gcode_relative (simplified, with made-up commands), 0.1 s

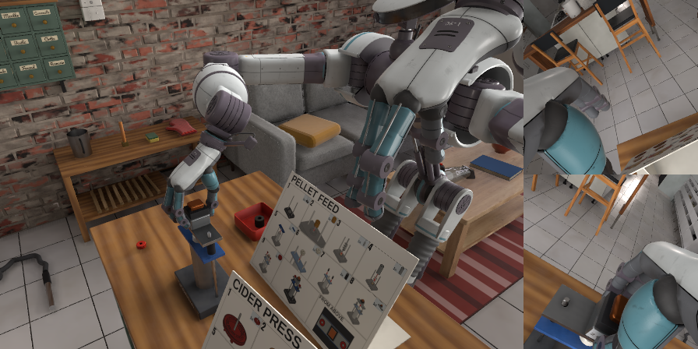R 780 43 253, 1 2 -100, 100 6 1, 44, tips 22 25 153, 34 90 155, 9 90 154. L 679 524 576, 0 0 -100, -98 -19 0, 119, tips 21 14 152, 30 -130 154, 6 -130 154. Base. Camera 989 773 793, -40 -76 -51, -87 48 -3

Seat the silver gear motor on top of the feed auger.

T1 G91 G1 X-0.1 Y-0.9 Z-1.3 A0.0 B0.0 C0.0 S29.7
T1 M100 (thumb) -0.6 -19.8 5.3
T1 M100 (index) 0.9 9.7 2.5
T1 M100 (middle) -0.1 9.1 3.6
